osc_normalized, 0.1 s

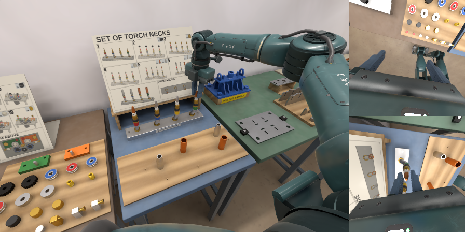R 575 -347 959, 0 0 -100, -95 -31 0, 20. L 314 364 1067, 0 0 -100, 0 -100 0, 110. Base. Head -24 41. Camera 106 -34 1314, 69 -31 -65, -41 -91 0

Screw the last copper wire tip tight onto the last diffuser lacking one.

[-0.001, -0.003, -0.002, 0.000, -0.001, 0.186, 0.99, 0.000, 0.000, 0.000, 0.000, 0.000, 0.000, -1.00, 0.000, 0.000, 0.000, 0.000, 0.000]
